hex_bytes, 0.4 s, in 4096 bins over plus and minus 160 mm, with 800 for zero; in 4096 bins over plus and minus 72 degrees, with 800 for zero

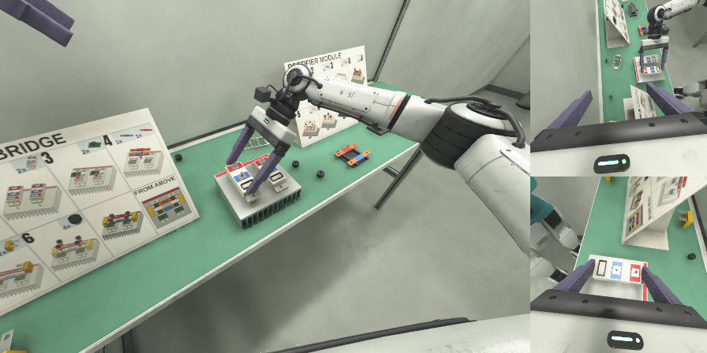R -64 364 348, -54 76 -35, -53 0 85, 109. L -344 62 404, 51 79 34, 55 0 -83, 128. Base. Camera 473, 0 73 68, 100 0 0

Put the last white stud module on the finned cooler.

7E18018218008008003B4800800800800800800000800800800
